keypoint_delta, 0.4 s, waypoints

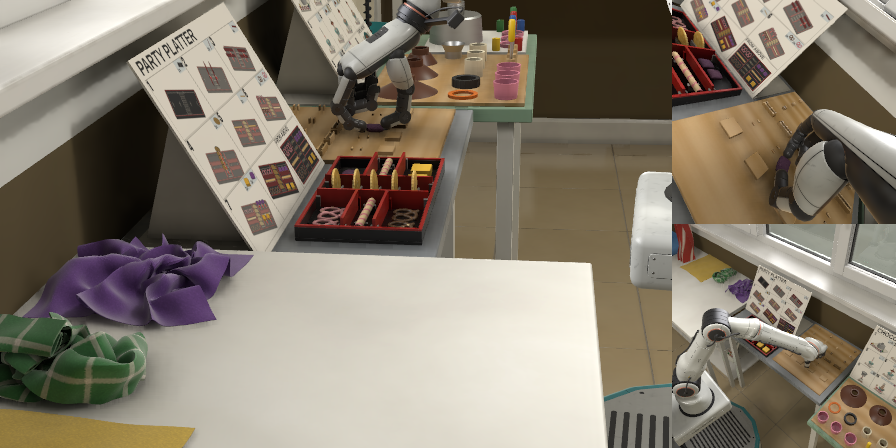R 46 525 1838, -1 100 0, -98 -1 -22, 10, tips 24 44 154, 25 89 156, 9 62 99, -14 58 88, -30 57 79. Base. Camera 1266, -1 35 94, 100 4 0

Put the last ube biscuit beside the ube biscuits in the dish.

R500489500495500500504500502t501501500i500499500m500500500r499500500l501500500
